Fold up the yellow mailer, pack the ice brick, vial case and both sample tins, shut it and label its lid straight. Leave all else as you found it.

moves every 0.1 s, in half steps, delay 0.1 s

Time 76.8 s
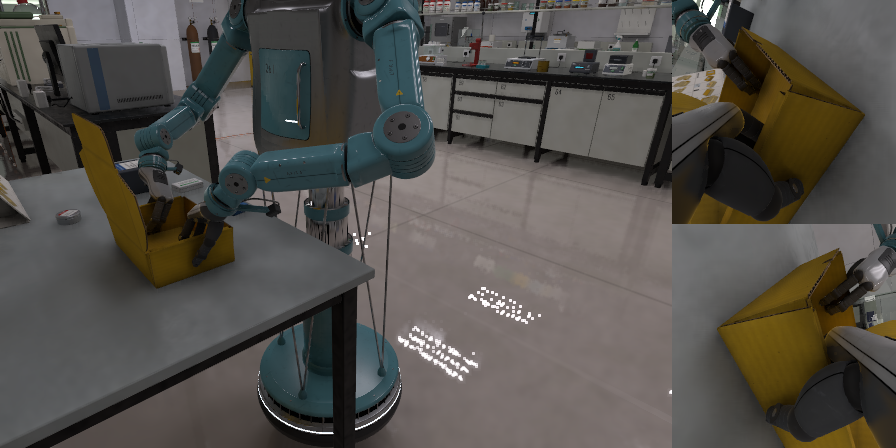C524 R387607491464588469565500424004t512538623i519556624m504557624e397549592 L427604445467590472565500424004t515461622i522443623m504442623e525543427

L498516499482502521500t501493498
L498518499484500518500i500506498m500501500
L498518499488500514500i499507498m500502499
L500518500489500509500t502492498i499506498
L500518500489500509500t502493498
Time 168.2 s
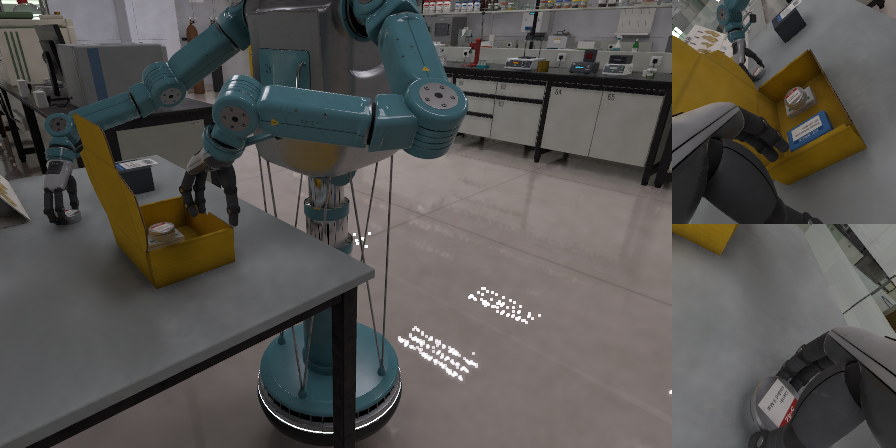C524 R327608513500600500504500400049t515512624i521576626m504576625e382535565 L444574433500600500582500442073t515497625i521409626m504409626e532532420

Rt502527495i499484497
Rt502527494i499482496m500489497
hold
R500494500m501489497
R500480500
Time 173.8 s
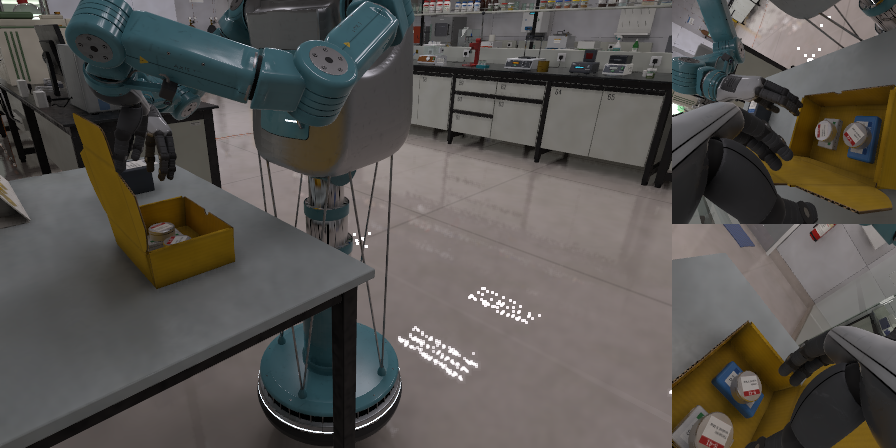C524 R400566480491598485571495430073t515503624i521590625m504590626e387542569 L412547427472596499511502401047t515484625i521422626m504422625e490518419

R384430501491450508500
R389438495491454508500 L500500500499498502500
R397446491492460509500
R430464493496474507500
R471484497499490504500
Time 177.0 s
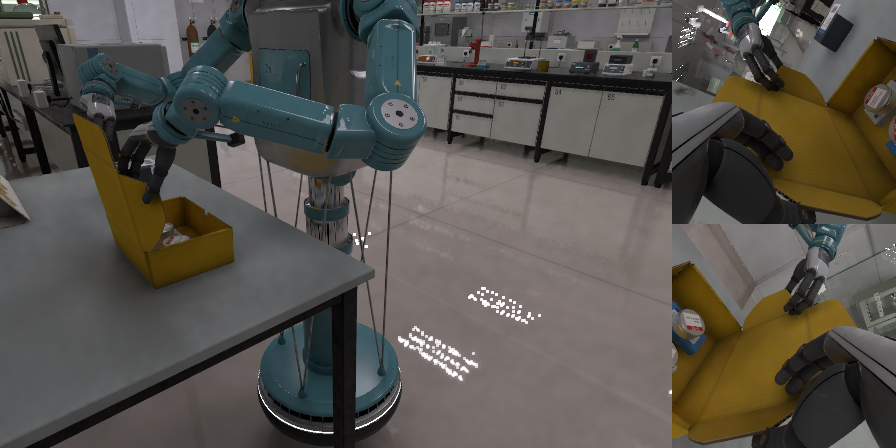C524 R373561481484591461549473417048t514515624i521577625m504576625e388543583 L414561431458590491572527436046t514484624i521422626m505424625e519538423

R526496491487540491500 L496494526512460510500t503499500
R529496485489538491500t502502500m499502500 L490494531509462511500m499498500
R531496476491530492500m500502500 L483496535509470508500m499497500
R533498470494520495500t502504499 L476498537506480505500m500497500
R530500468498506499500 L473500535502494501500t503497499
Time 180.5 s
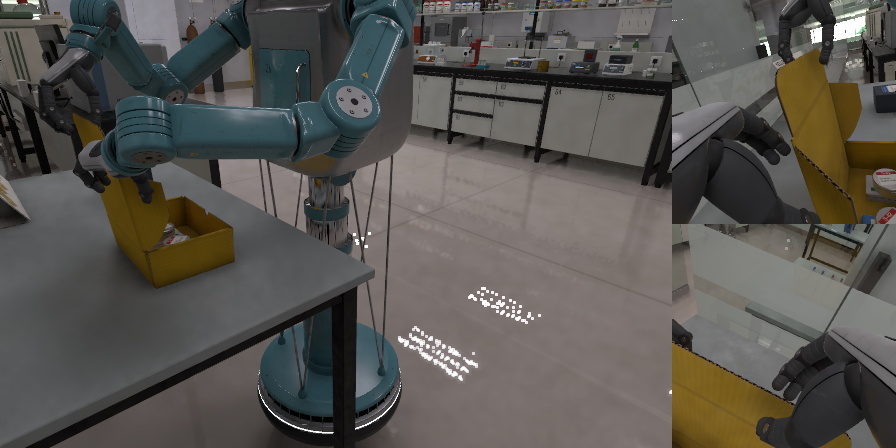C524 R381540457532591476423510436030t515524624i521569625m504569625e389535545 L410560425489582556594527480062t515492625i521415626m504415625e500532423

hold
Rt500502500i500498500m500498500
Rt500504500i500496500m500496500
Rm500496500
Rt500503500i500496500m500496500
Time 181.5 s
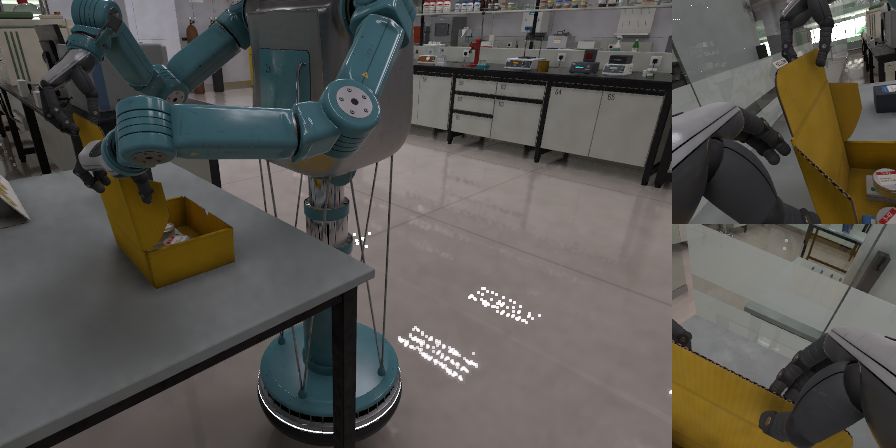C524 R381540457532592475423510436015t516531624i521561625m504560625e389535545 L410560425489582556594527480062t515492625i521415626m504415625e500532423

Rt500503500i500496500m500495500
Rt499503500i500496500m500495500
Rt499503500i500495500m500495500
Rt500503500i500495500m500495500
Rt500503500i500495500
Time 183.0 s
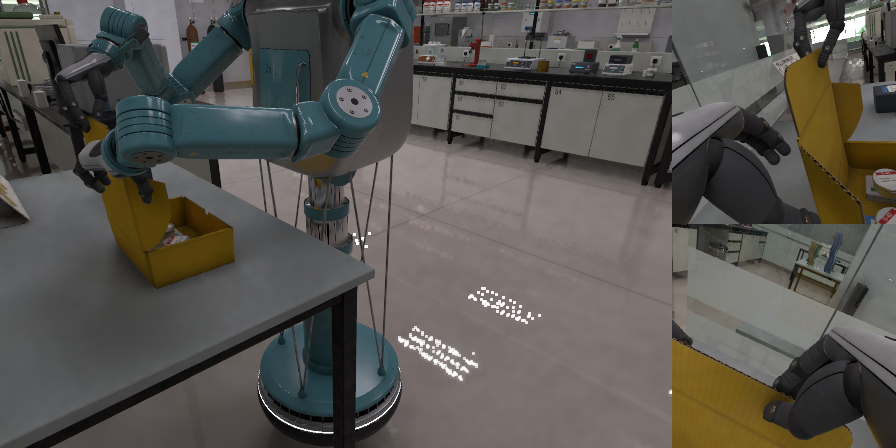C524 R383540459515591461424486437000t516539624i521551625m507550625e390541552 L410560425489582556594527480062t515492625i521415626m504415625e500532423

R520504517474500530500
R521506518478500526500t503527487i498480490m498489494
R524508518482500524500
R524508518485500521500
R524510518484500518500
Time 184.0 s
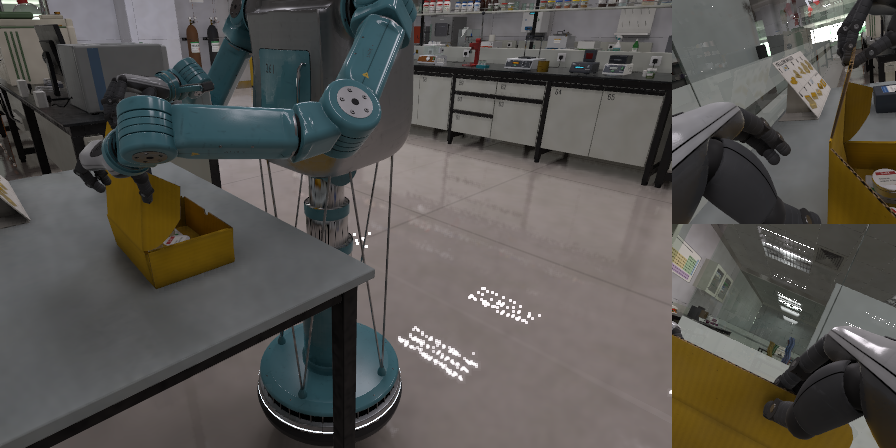C524 R394541468477567429443432454000t517540623i521552626m507551626e404557577 L410560425489582556594527480062t515492625i521415626m504415625e500533423

R513544509487502518500t502525489i498478489m498488493e553520540
R508550506490502515500t502525488m498489494e551520533
R504552501492500512500
R500544497498500506500
R497528497t503526487i498479490
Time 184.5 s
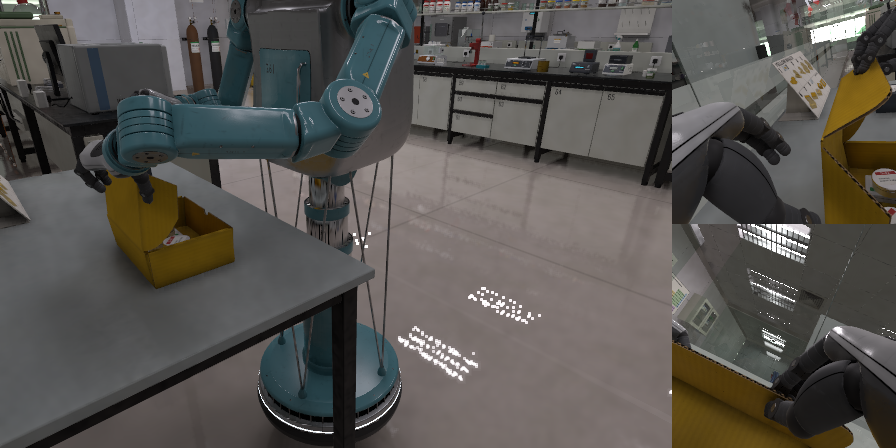C524 R397547470467553422455418463000t516540623i521552625m505553626e416561587 L410560425489582556594527480062t515492625i521415626m504415625e500533423

hold
Rt504528486i498482491
Rt503521491i499486494m500490496
R500516497t501508497i499495498m500497498
R504516501t500499500i499501500m500501500
R507516501505500497500t500499500i499501500m500501500
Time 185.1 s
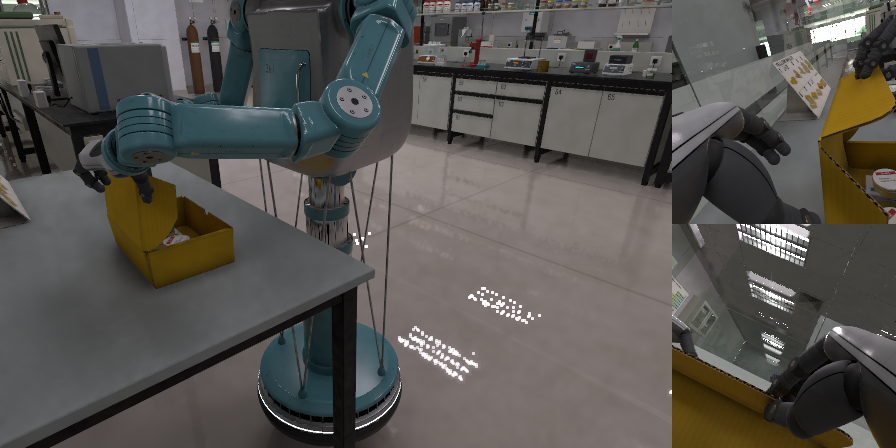C524 R398548471467552422456418464000t515539624i522551625m506554626e418562588 L410560425489582556594527480062t515492625i521415626m504415625e500532423

R507514501t500499500i500502500m500501500
R507512501t500498500i500502500m500501500
R510512501503502497500t500494500i500506499m500506499
R510514501t500489500i500513499m499513500
R507514501501500498500t500487500i499516498m499515498
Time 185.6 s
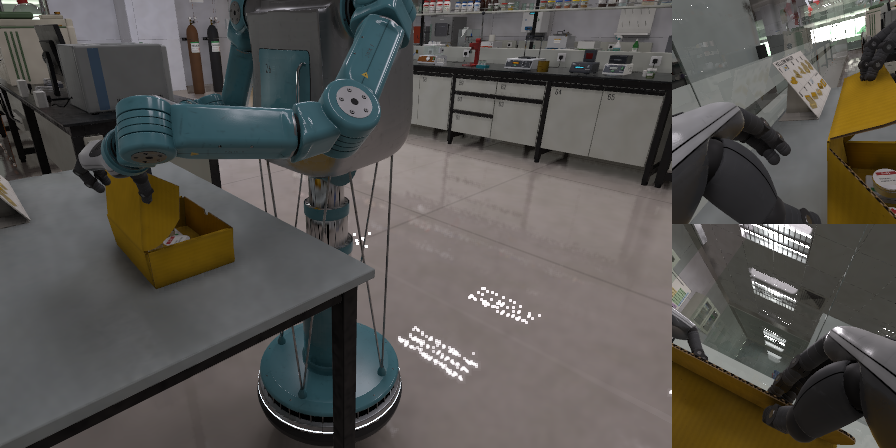C524 R400550472467554423455419463008t515535624i521557626m506559627e420562589 L410560425489582556594527480062t515492625i521415626m504415625e500532423

R504516501499500502500t500492501i499515498m498512498
R502518501497500503500i499509499m498506498
R502524501496500505500
R500530503496502505500i500499500m499497499
R499534502497502503500i500497500m500495499 L500500500
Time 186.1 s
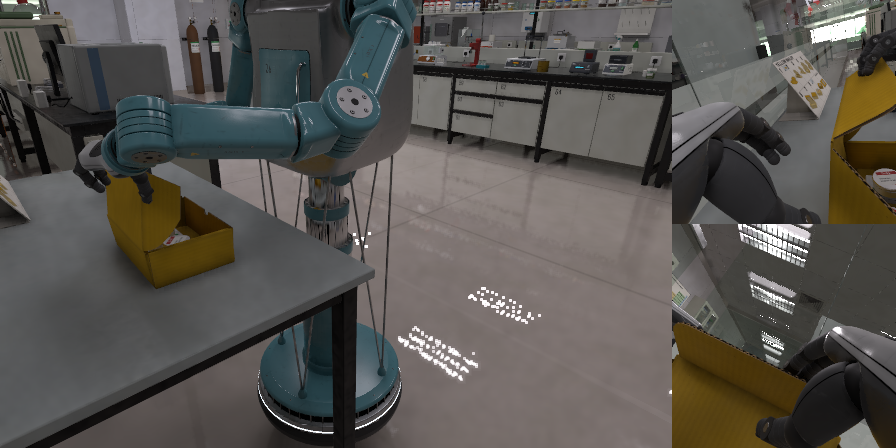C524 R402553472466551421457417464039t515524625i520578624m503578625e424563591 L410560425489582556594527480062t515492625i521415626m504415625e500532423

R498536499i501495501m500493500
R495536496500500500500i501494501m501491500
R493534496500500500500i500493501m501490500
R491538495i500492500m501489499
R491538492i500491500m500488499
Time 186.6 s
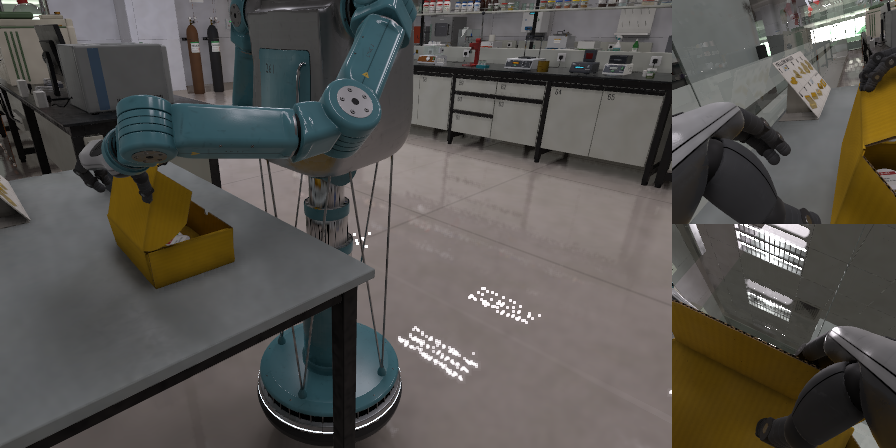C524 R402558472464548420460415467038t515524625i522577626m504577625e429564592 L410560425489582556594527480062t515492625i521415626m504415625e500532423

R495512496i499489499m500486498
R500482503508502494500i499487499m500484498
R495456506510502488500i499487498m501485497e463492500
R485446508512500486500i500491498m501490497
R470454517510498488500i500499499
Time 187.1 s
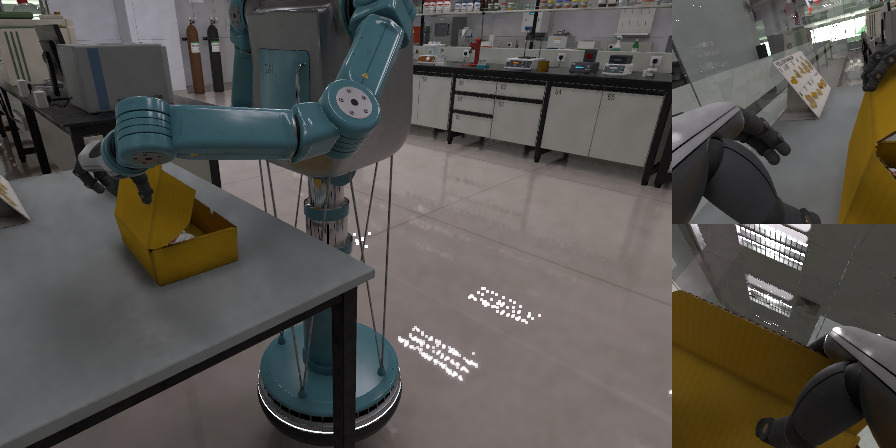C524 R401555473465551421456417465027t515524625i521567625m504565625e427564591 L410560425489582556594527480062t515492625i521415626m504415625e500533423

R460466529508500491500i500504501m500505501
R455478541505500494500i500506501m499508502
R456488546m499508502
R456496549e472466555
R456498549e478464557
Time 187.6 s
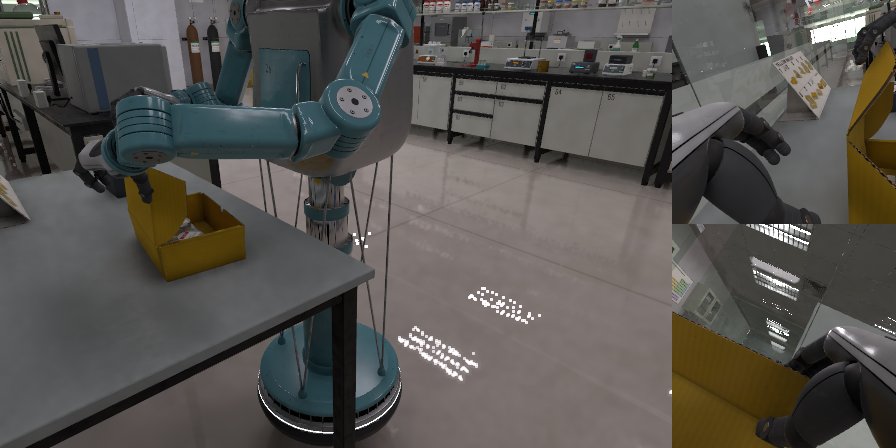C524 R391547481470559425451423459030t515524625i521569625m504568625e413557598 L410560425489582556594527480062t515492625i521415626m504415625e500532423

R457498550e483464557
R460500547e490466552
R475500529e496478533
R491500511e499492510
Re502500501
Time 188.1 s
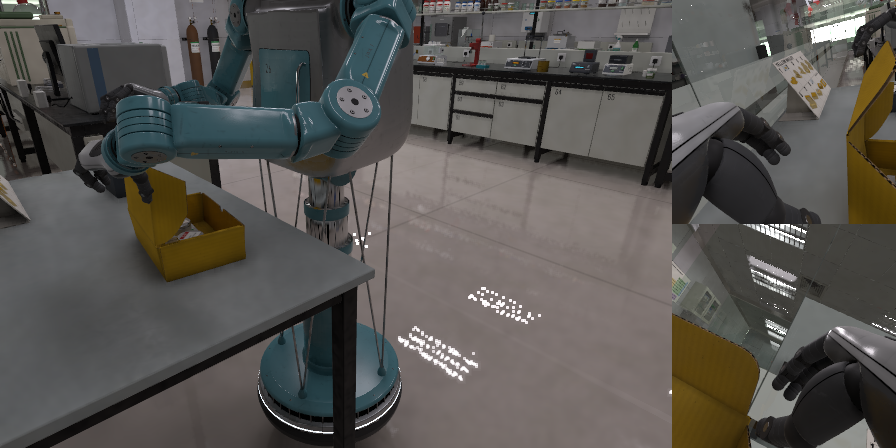C524 R381547493470558425451423459031t515524625i521570625m504570625e409548611 L410560425489582556594527480062t515492625i521415626m504415625e500532423

hold
B499501499
B493506489
B484515474
B478522465
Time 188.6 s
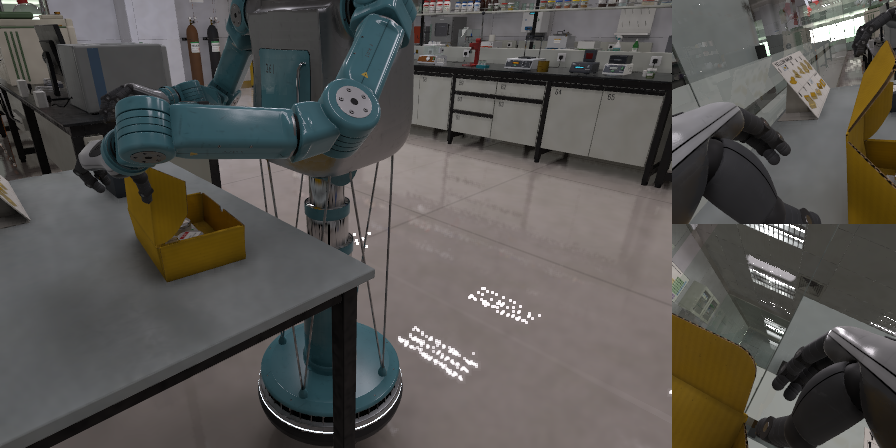C524 R381547494469559425450423460031t515524625i521570625m504570625e411548612 L410560426490582556594526478062t515492625i521415626m504415625e500532423

B480520469
B489510483
hold
hold
hold
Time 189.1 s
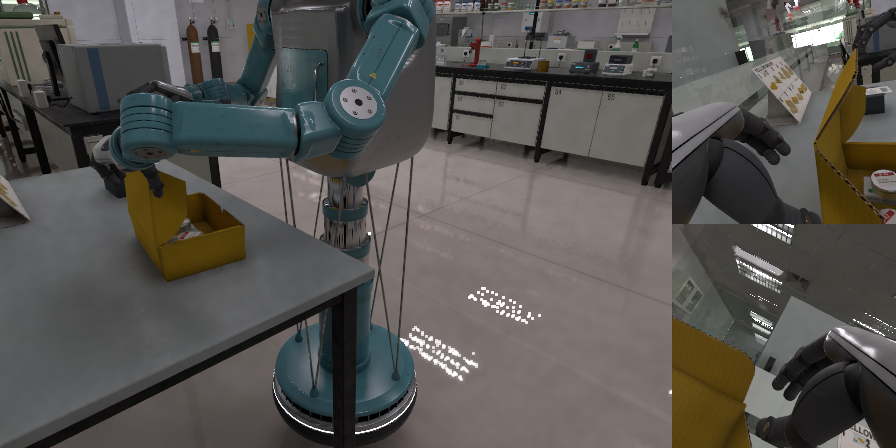C524 R390547503463558428447423465031t515524625i521570625m504570625e429548618 L412560432494582557592527471062t515492625i521415626m504415625e501532422

hold
hold
hold
hold
hold
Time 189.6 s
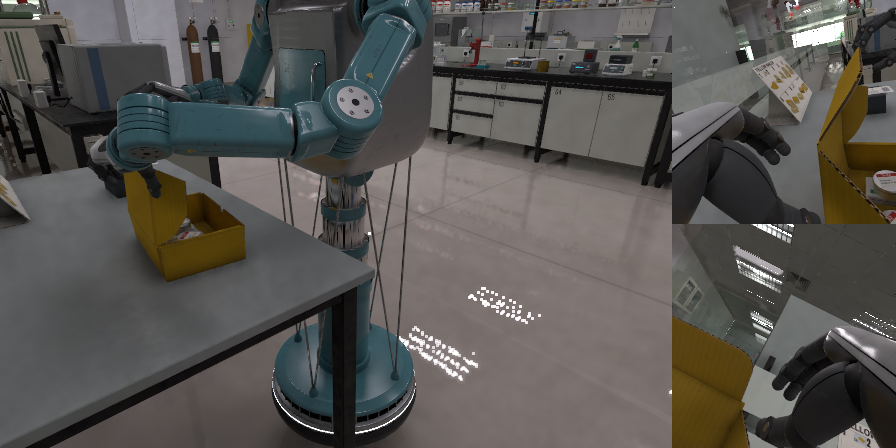C524 R389547503463558428447423464031t515524625i521570625m504570625e428548618 L411560432494582557592527471062t515492625i521415626m504415625e501532422

R502474487505500493500
R504452473509500487500
R512448462510498485500
R522460454509498487500
R532472451508498489500
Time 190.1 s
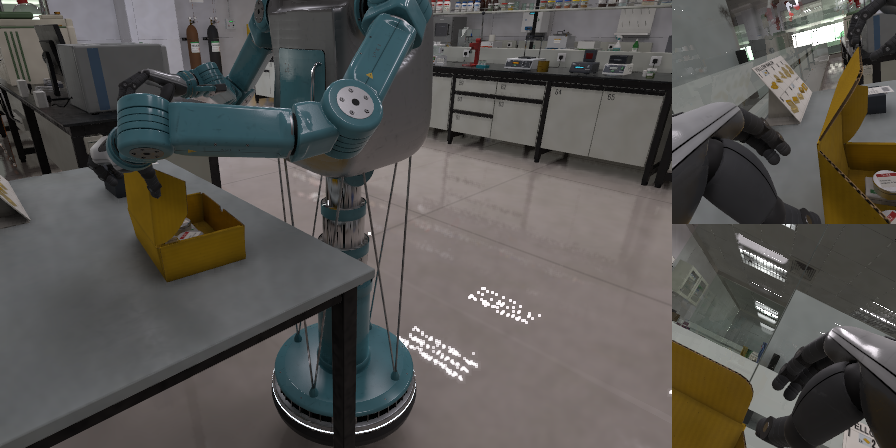C524 R390539498467564431442429461031t515524625i521570625m504570625e418546612 L411560432494582557592527471062t515492625i521415626m504415625e501532422

R535484449507498490500
R535496446505500493500e495524423
R531508446503500495500
R521516449502500497500
R510522454502500497500
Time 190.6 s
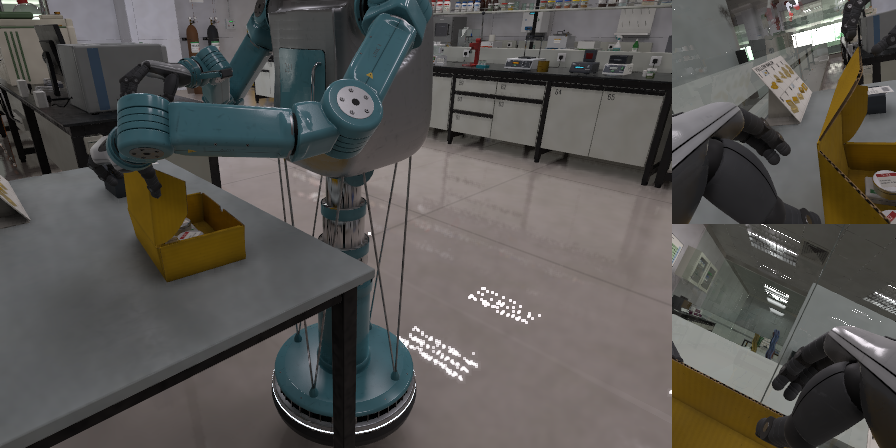C524 R399537484473570434437436457031t515524625i521570625m504570625e415551591 L411560432494582557592527471062t515492625i521415626m504415625e501532422

R503526461
R497524469
R497516483
R499506494
hold
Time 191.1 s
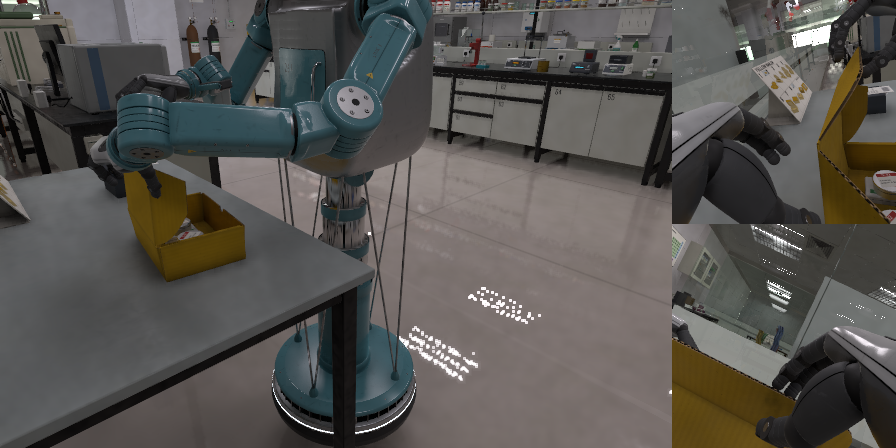C524 R400542475474572435436437456031t515524625i521570625m504570625e418555583 L411560432494582557592527471062t515492625i521415626m504415625e501532422

hold
Rt500505499i500498500m500497500
Rt500508499i500496500m500495500
Rt500507500i500496500m500495500
Ri500495500m500495500
Rt500503500i500495500m500495500
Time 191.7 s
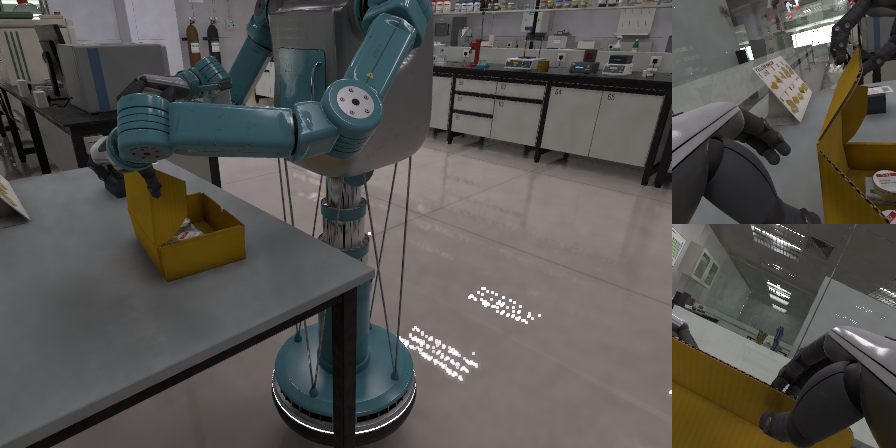C524 R400542475474571435436437456020t515531624i521566625m504565625e418555583 L411560432494582557592527471062t515492625i521415626m504415625e501532422

Rt500504500i500495500m500495500
Rt500505500i500495500m500495500
Rt500504500i500495500m500495500
Rt500505500i500495500m500495500
Rt500505500i500495500m500495500
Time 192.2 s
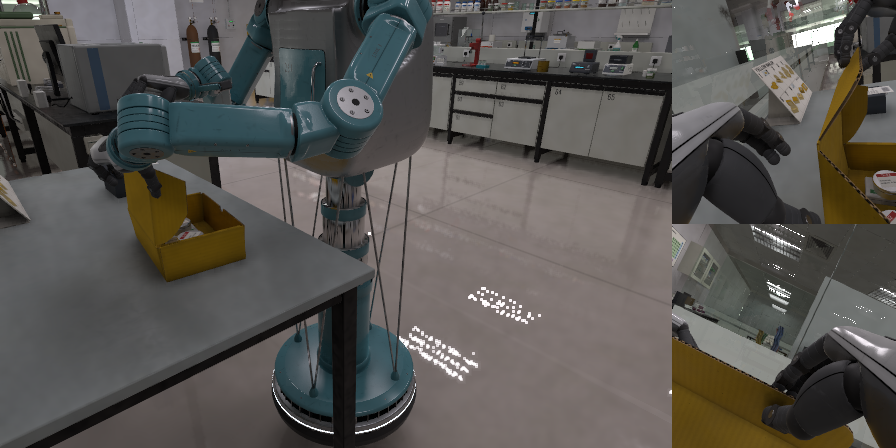C524 R400542475474571435436437456006t515536625i521558625m504557625e418555583 L411560432494582557592527471062t515492625i521415626m504415625e501532422

Rt500505500i500495500m500494500
Ri500495500m500498500
Rt501506498i500496499m501498499
Rt501512495i499493497m501496497
Rt502517493i499491495m501494496
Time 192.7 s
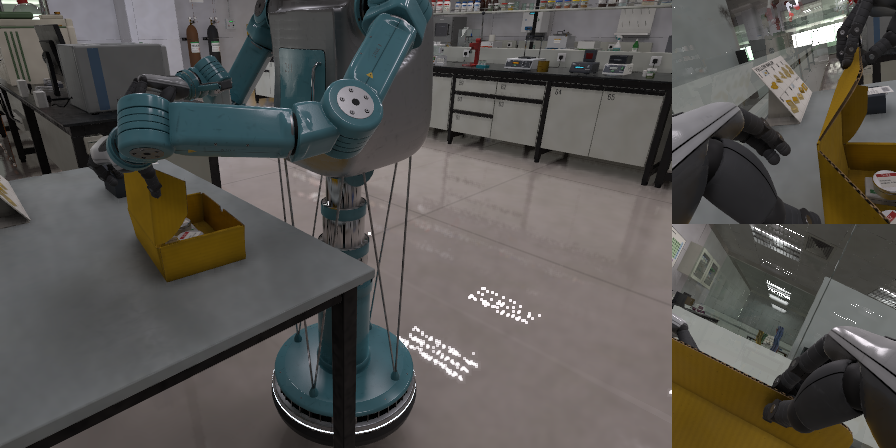C524 R400542475474571435436437456000t515540625i521554626m504554626e418555583 L411560432494582557592527471062t515492625i521415626m504415625e501532422

hold
Ri499490496m500494497
R507506505494500508500
R513512509490500515500
R517518514487500518500
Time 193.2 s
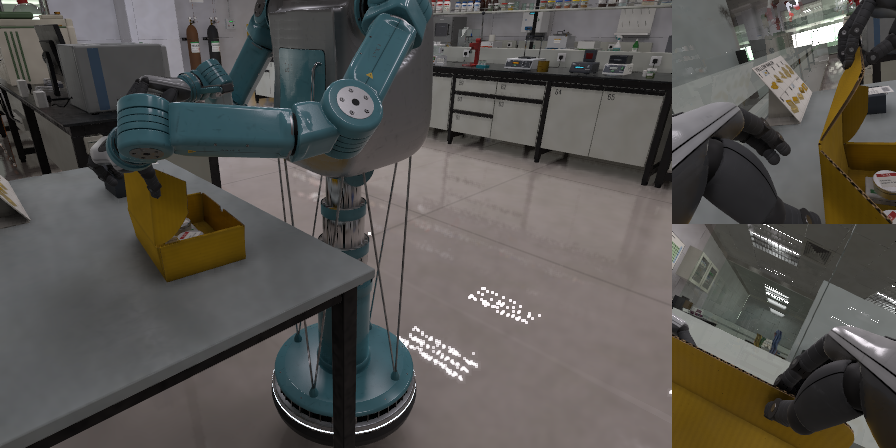C524 R401543475472569433439433458000t515541624i521554625m504554625e419555584 L411560432494582557592527471062t515492625i521415626m504415625e501532422

R515522513487500518500
R511526508490500515500e531512529
R510528507492500511500
R505532506492500511500
R505534503492500511500
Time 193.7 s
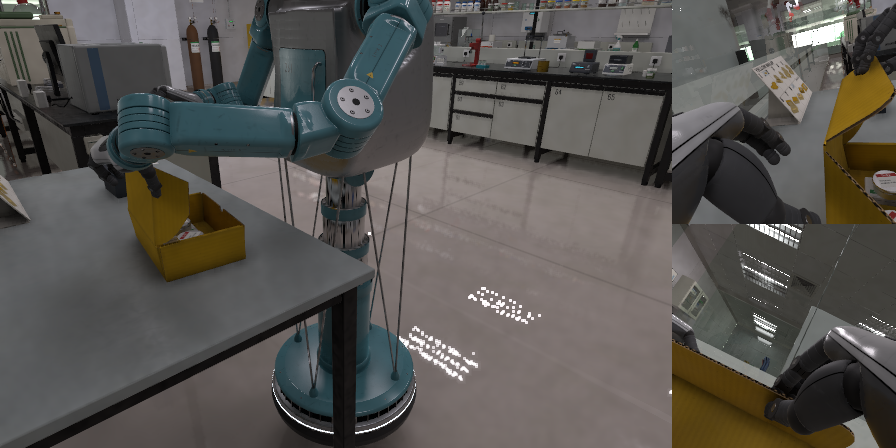C524 R404547478463557426449421465000t515541624i520554625m504555625e427559592 L412560432494582557592527471062t515492625i521415626m504415625e501532422

R503534502496500509500
R502534501498500506500
R500528500
R498522499501500498500
hold
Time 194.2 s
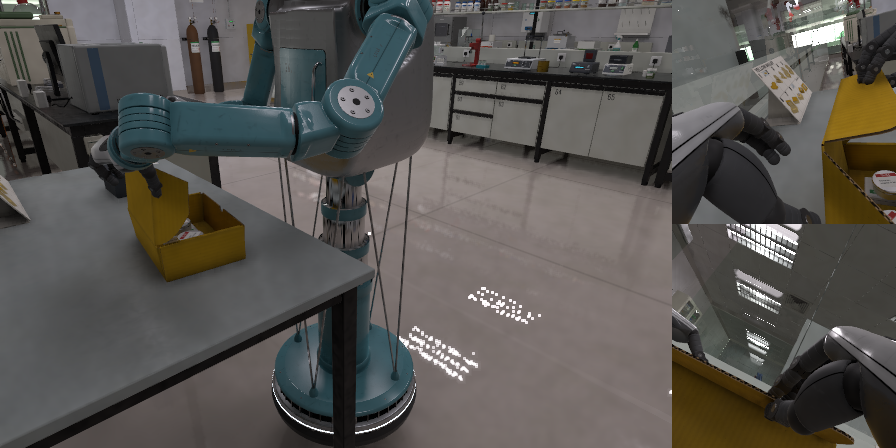C524 R406550479459549424456416469000t515541624i520554625m504558626e435561595 L412560432494582557592527471062t515492625i521415626m504415625e501532422

hold
Rt500498499i500499500m500499500
Rt500492501i500499500
Rt500487502
R497510498t501486502i500499499
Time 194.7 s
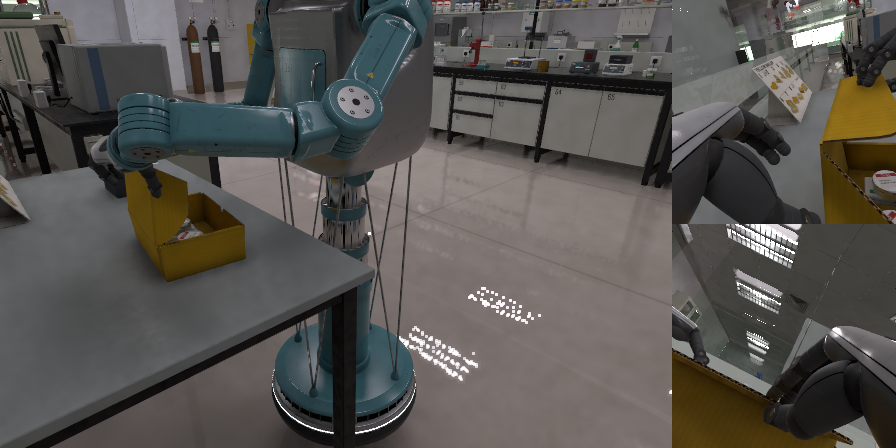C524 R405552479459550424456416469006t514536624i521555626m504559627e435561595 L412560432494582557592527471062t515492625i521415626m504415625e501532422

Rt499487501
Rt498489500
Rt497490500
Rt497490499
Rt498491499i500500501
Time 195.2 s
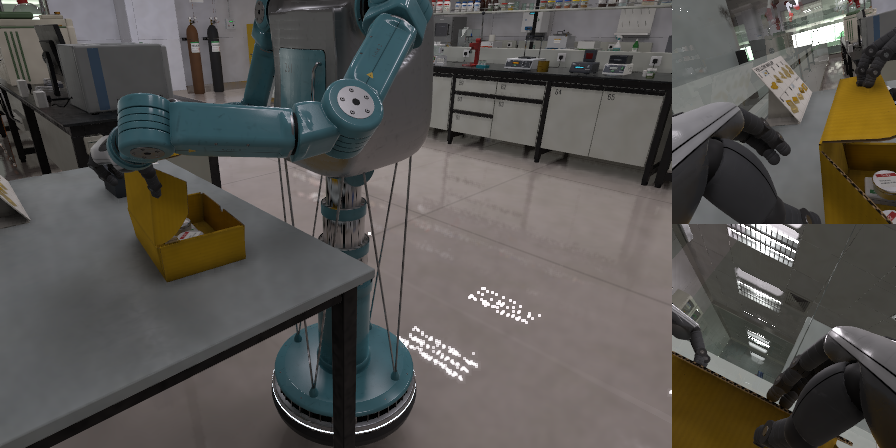C524 R405552478459550424455416469025t513517626i521555625m504559627e435561595 L412560432494582557592527471062t515492625i521415626m504415625e501532422

Rt498493499i500500501
Rt499496499i500499500m500497499
Ri500499499
R498510499
R498516499500500500500t500501500i500501500
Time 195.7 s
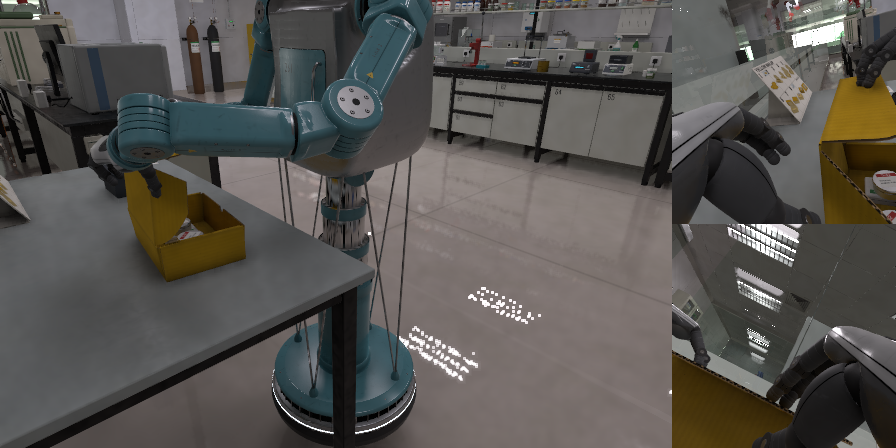C524 R405552478459550424455416469033t511509624i521555626m504559627e435561595 L412560432494582557592527471062t515492625i521415626m504415625e501532422

R500524500
R500528500500500500500i500499500m500498499
R498530499500500500500i500499500
R497530498500500500500m500497499
R495528497500500500500
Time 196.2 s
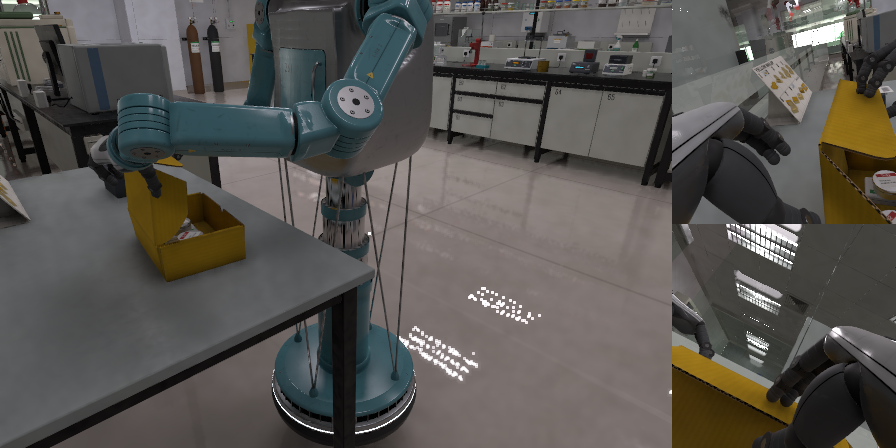C524 R406556479458548423457415470034t511510625i521555626m504563627e438562595 L412560432494582557592527471062t515492625i521415626m504415625e501532422

R493528495m500495499
R492526494
R493520495
R497512498
Rm500497499
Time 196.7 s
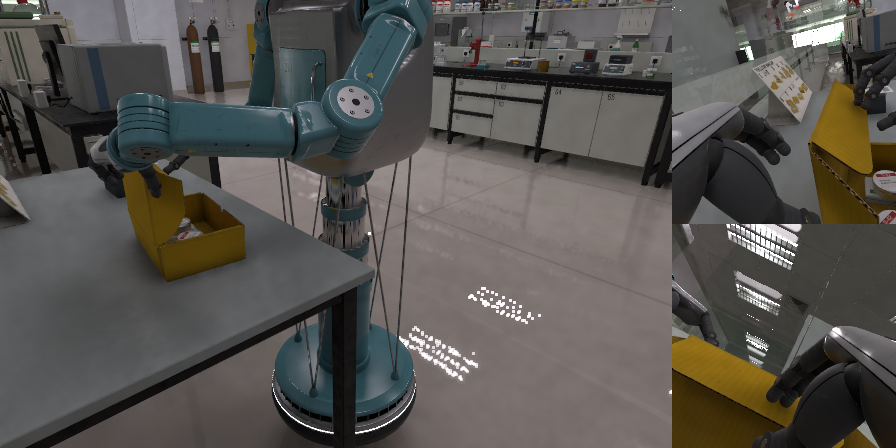C524 R404560478458548423457415470033t511510625i521555626m504562627e439563595 L412560432494582557592527471062t515492625i521415626m504415625e501532422

hold
R500500500
R503478502502500497500
R505454506503500495500e478494504
R496440509507502490500e460488501
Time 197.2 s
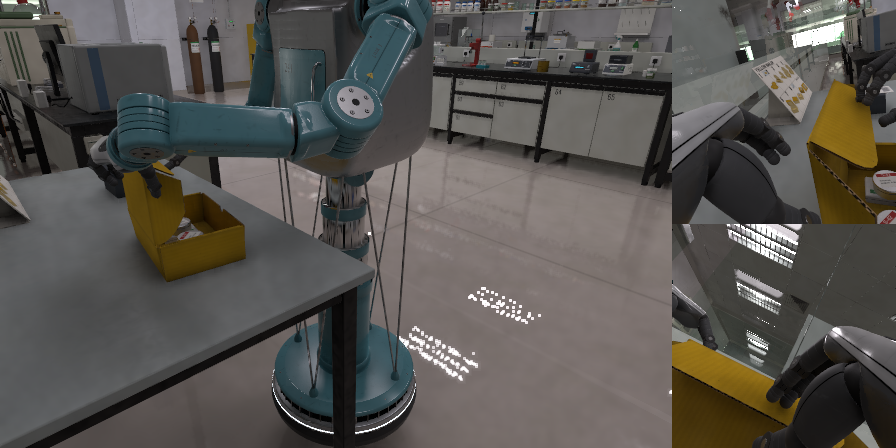C524 R405557478459549423456416470033t511510625i521555626m504560627e439563595 L412560432494582557592527471062t515492625i521415626m504415625e501532422

R486442512509502487500e448482501
R477452523508500489500
R466468535506500492500
R461482546
R461490549t500499500
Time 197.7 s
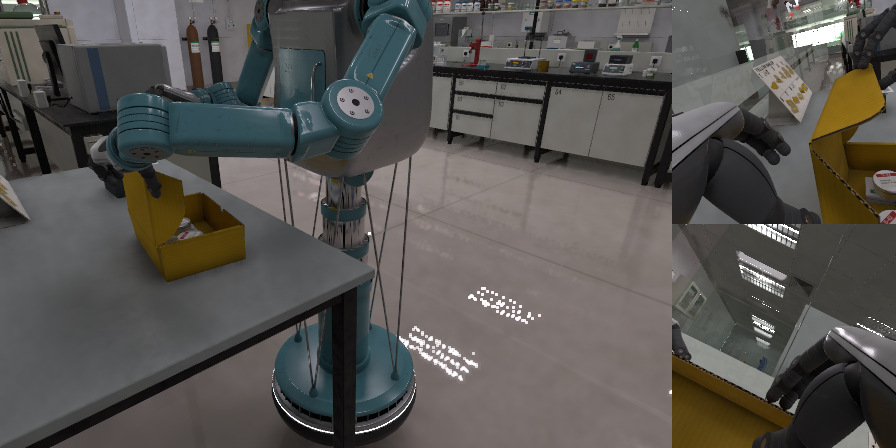C524 R399545485463557427448422465032t511510625i521555626m504559627e427557598 L411560432494582557592527471062t515492625i521415626m504415625e501532422

R462496551
R462498554e483462559
R462500554e488458560
R466500549
R479500530
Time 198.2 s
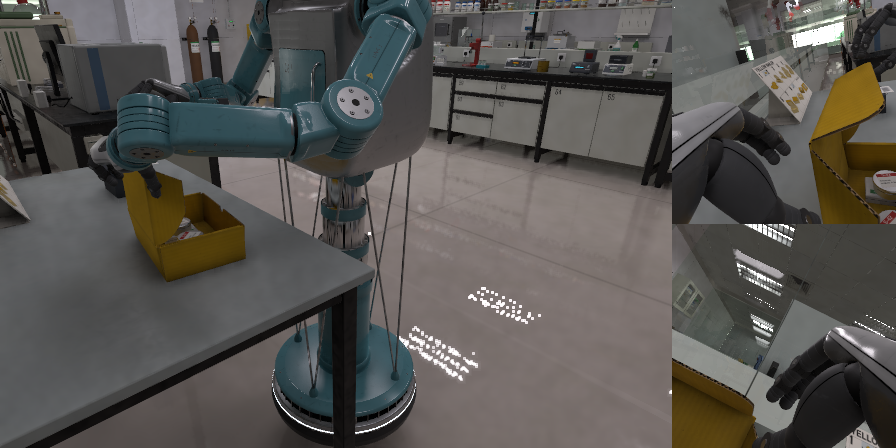C524 R389545499463557427448422465033t511509625i521555626m504559627e423548614 L411560432494582557592527471062t515492625i521415626m504415625e501532422

R493500510
hold
hold
R496498492527492499500t504515500i500510500m500510499 L504500515496504499500
R490496483553482498500t504510500i500518500m500515499 L508500530492508501500
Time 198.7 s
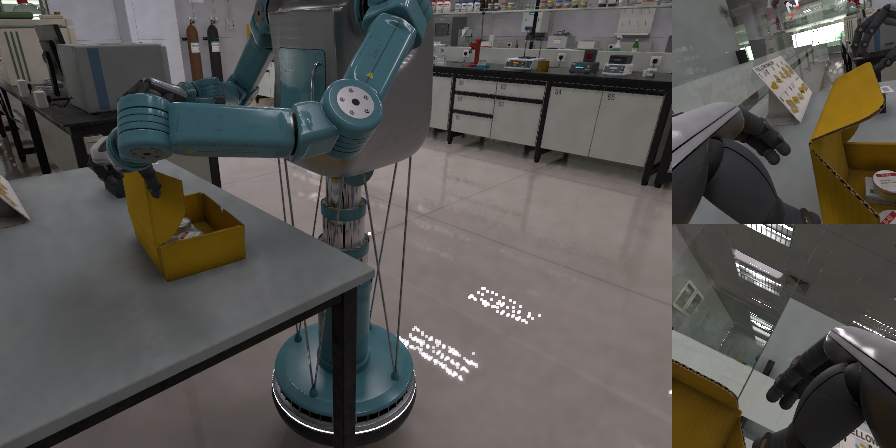C524 R388545501464559428448423463033t511510625i521555626m504559626e423545617 L412560433495582557592526470062t515492625i521415626m504415625e501532422

R485496480561474494500t504502500i500522500m500519499 L506502523
R486500478558470487500t502490500i500522500m500516500
R483502476550468477500m500512500
R479502473543464469500m500507500
R479506471530460465500
